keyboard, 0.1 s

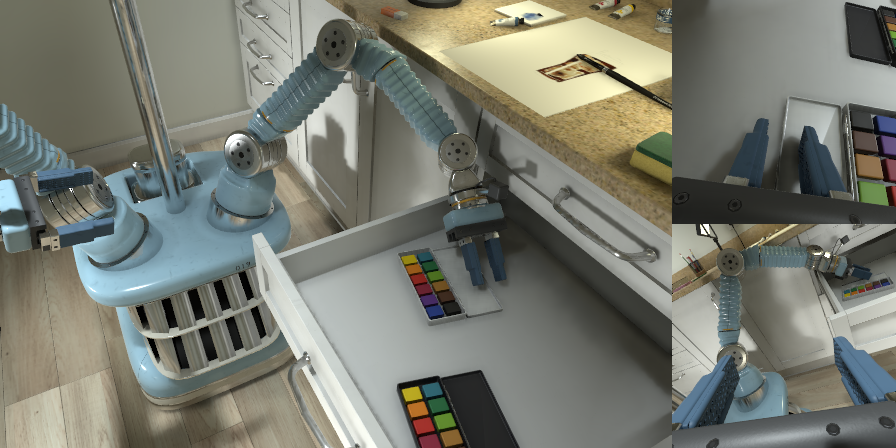R -359 492 619, 80 21 56, 50 25 -83, 94. L 263 687 648, 20 61 -77, -97 0 -25, 32. Camera 710, 0 66 75, 100 1 0

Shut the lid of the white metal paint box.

-
